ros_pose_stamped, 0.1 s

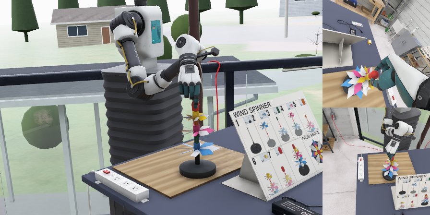R 488 -442 268, 1 1 -100, 50 -87 0, 13, tips 15 27 124, 15 66 125, 7 44 64, -10 41 57, -21 40 52. Base. Camera 1102 -1669 595, -51 83 -24, 86 51 -6
pose: {position: {x: 0.4879, y: -0.4419, z: 0.2680}, orientation: {x: -0.967, y: -0.256, z: -0.004, w: 0.002}}
gripper: {position: 0.0127}
thumb: {thumb_x: 0.0149, thumb_y: 0.0272, thumb_z: 0.1243}
index: {index_x: 0.0152, index_y: 0.0662, index_z: 0.1251}
middle: {middle_x: 0.0067, middle_y: 0.0435, middle_z: 0.0638}
ring: {ring_x: -0.0100, ring_y: 0.0407, ring_z: 0.0572}
little: {little_x: -0.0213, little_y: 0.0400, little_z: 0.0520}
base: {forward: 0.0000, left: 0.0000, turn_left: 0.000}

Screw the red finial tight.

pose: {position: {x: 0.4883, y: -0.4414, z: 0.2689}, orientation: {x: -0.987, y: -0.163, z: -0.001, w: -0.003}}
gripper: {position: 0.0000}
thumb: {thumb_x: 0.0162, thumb_y: 0.0375, thumb_z: 0.1216}
index: {index_x: 0.0165, index_y: 0.0567, index_z: 0.1219}
middle: {middle_x: 0.0067, middle_y: 0.0445, middle_z: 0.0628}
ring: {ring_x: -0.0104, ring_y: 0.0410, ring_z: 0.0569}
little: {little_x: -0.0209, little_y: 0.0401, little_z: 0.0517}
base: {forward: 0.0000, left: -0.0001, turn_left: 0.001}
